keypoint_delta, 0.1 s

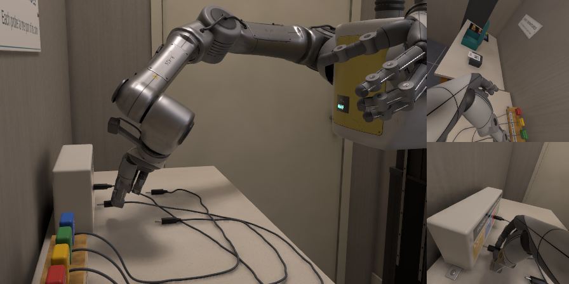R -195 294 908, -41 91 -7, -19 -1 98, 0, tips 18 39 122, 20 62 123, 7 49 67, -11 47 60. L 165 21 591, -93 36 -4, -19 -38 91, 104, tips 9 10 133, 25 -112 135, 7 -113 135, -11 -113 131. Camera 1206, 0 18 98, 100 0 0

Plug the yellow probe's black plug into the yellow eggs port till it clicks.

R500498499497499499497499499t502511496i501491496m500500500r500500500 L500500500500500500500500500
